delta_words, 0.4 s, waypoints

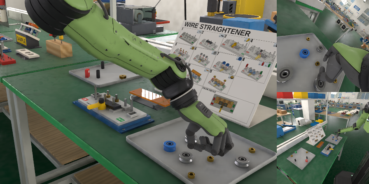R 167 396 629, 0 100 0, 89 0 -46, 11, tips 17 28 106, 18 66 108, 6 43 74, -10 40 66. Base. Camera 423, 0 35 94, 100 -1 0

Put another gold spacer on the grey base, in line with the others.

R right 10 down 26 away 8 tipaway 1 ccw 2 tipleft 2 open 3t500498500i500502500m500500500r500500500 B500500500
